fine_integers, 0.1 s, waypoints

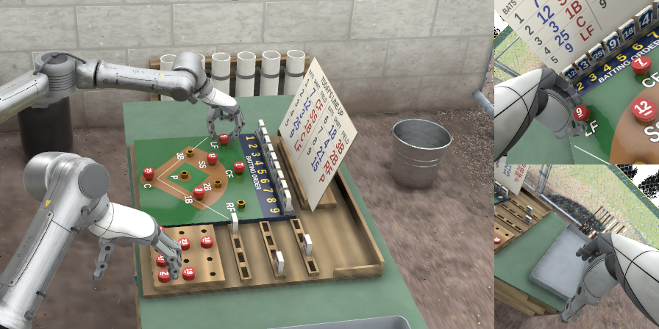R 494 -301 1190, 0 0 -100, 100 0 0, 104, tips 9 -10 133, 25 112 135, 7 113 135, -11 113 131. L 782 518 912, -2 0 -100, -100 -1 2, 36, tips 14 -24 135, 26 -76 136, 7 -77 136, -11 -43 68. Base. Camera 474 -1216 2039, 18 80 -57, 98 -18 5
49369,-30064,119025,-22203,-22205,29,10370,876,-998,13307,2489,11226,13492,652,11268,13534,-1138,11309,13134,78166,51759,91194,22221,-21987,-145,3600,1421,-2438,13469,2553,-7628,13571,692,-7689,13555,-1064,-4337,6793,0,0,0

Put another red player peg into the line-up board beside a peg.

49355,-30145,119009,-22205,-22210,11,10370,877,-993,13308,2491,11221,13493,655,11266,13535,-1140,11305,13136,77645,49947,93931,22224,-21987,-135,3607,1427,-2492,13461,2600,-7630,13570,689,-7669,13554,-1065,-4364,7052,14,0,2
